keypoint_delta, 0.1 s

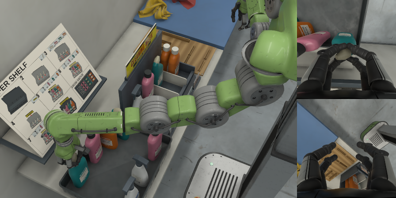R 473 1099 1337, 1 100 0, 33 0 -94, 50, tips 19 -33 146, 18 33 147, -18 33 147, -18 -33 146. L -284 1123 572, 0 100 0, -39 0 -92, 0, tips 19 6 146, 18 -6 146, -18 -6 146, -18 6 146. Base. Camera 1311, 0 79 61, 100 0 0

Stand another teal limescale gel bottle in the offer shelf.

R501500500498500504501500496t500500500i500500500m500500500r500500500 L525466507499501497502501505t500493497i500511495m500512495r500488495 B500500500
